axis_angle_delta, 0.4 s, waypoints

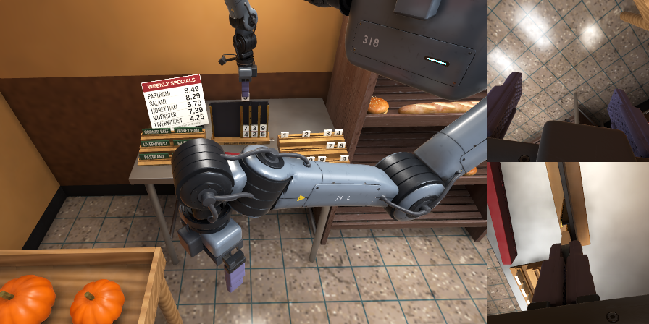R -7 -592 250, 0 0 -100, -64 -77 0, 7. L 568 -3 392, 0 0 -100, 0 -100 0, 94. Base. Camera 696 232 857, -47 -57 -68, -76 65 -2

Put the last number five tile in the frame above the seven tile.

right position: -0.1 -0.1 -2.0; gripper: 0.0
base: 0.0 0.0 0.0
